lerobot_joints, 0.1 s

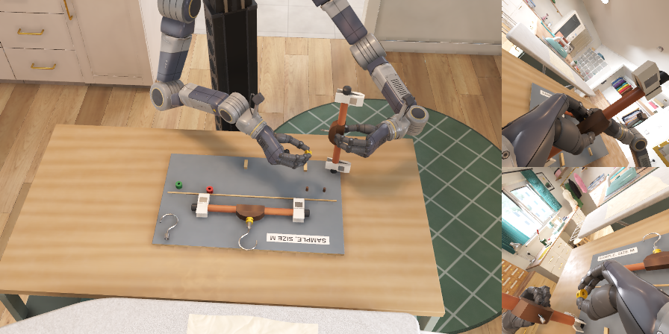R joints 47 21 -71 102 27 -41 79, 542 -25 138, 27 91 -32, 92 -34 -20, 10, tips 15 34 124, 24 59 125, 6 59 125, -10 43 56, -22 42 51. L joints 34 47 -49 45 126 -86 -9, 539 80 170, -52 -86 0, -86 52 0, 16, tips 16 -31 124, 24 -62 125, 7 -61 125, -10 -43 55, -22 -42 50. Torso joints 588. Base. Camera 1444 -514 1266, -61 22 -76, 34 94 0
{"right_j1.pos": 47.2, "right_j2.pos": 20.5, "right_j3.pos": -70.6, "right_j4.pos": 101.9, "right_j5.pos": 27.3, "right_j6.pos": -40.7, "right_j7.pos": 79.5, "right_grip.pos": 11, "right_thumb_x.pos": 15.4, "right_thumb_y.pos": 33.7, "right_thumb_z.pos": 123.8, "right_index_x.pos": 24.0, "right_index_y.pos": 58.8, "right_index_z.pos": 125.1, "right_middle_x.pos": 5.7, "right_middle_y.pos": 58.9, "right_middle_z.pos": 125.3, "right_ring_x.pos": -9.8, "right_ring_y.pos": 43.0, "right_ring_z.pos": 55.8, "right_little_x.pos": -21.8, "right_little_y.pos": 41.7, "right_little_z.pos": 50.6, "left_j1.pos": 33.8, "left_j2.pos": 47.2, "left_j3.pos": -49.1, "left_j4.pos": 44.6, "left_j5.pos": 126.0, "left_j6.pos": -85.8, "left_j7.pos": -8.8, "left_grip.pos": 17, "left_thumb_x.pos": 15.8, "left_thumb_y.pos": -30.6, "left_thumb_z.pos": 124.1, "left_index_x.pos": 23.8, "left_index_y.pos": -61.9, "left_index_z.pos": 125.4, "left_middle_x.pos": 6.9, "left_middle_y.pos": -61.5, "left_middle_z.pos": 125.0, "left_ring_x.pos": -9.8, "left_ring_y.pos": -43.4, "left_ring_z.pos": 55.4, "left_little_x.pos": -21.8, "left_little_y.pos": -41.7, "left_little_z.pos": 50.5, "t1.pos": 588.0, "forward.pos": 0.0, "left.pos": 0.0, "turn_left.pos": 0.0}

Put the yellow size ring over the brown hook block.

{"right_j1.pos": 53.5, "right_j2.pos": 8.0, "right_j3.pos": -73.4, "right_j4.pos": 106.9, "right_j5.pos": 18.8, "right_j6.pos": -39.7, "right_j7.pos": 86.2, "right_grip.pos": 0, "right_thumb_x.pos": 15.6, "right_thumb_y.pos": 45.5, "right_thumb_z.pos": 120.0, "right_index_x.pos": 22.7, "right_index_y.pos": 53.5, "right_index_z.pos": 123.4, "right_middle_x.pos": 5.6, "right_middle_y.pos": 52.5, "right_middle_z.pos": 122.4, "right_ring_x.pos": -9.9, "right_ring_y.pos": 43.2, "right_ring_z.pos": 55.7, "right_little_x.pos": -21.4, "right_little_y.pos": 41.7, "right_little_z.pos": 50.6, "left_j1.pos": 33.6, "left_j2.pos": 47.1, "left_j3.pos": -49.1, "left_j4.pos": 44.1, "left_j5.pos": 126.0, "left_j6.pos": -85.9, "left_j7.pos": -9.2, "left_grip.pos": 2, "left_thumb_x.pos": 14.8, "left_thumb_y.pos": -57.5, "left_thumb_z.pos": 113.2, "left_index_x.pos": 22.7, "left_index_y.pos": -50.3, "left_index_z.pos": 121.5, "left_middle_x.pos": 5.4, "left_middle_y.pos": -45.8, "left_middle_z.pos": 117.5, "left_ring_x.pos": -9.9, "left_ring_y.pos": -43.7, "left_ring_z.pos": 55.2, "left_little_x.pos": -21.4, "left_little_y.pos": -41.7, "left_little_z.pos": 50.5, "t1.pos": 588.6, "forward.pos": 0.2, "left.pos": 0.1, "turn_left.pos": 0.0}
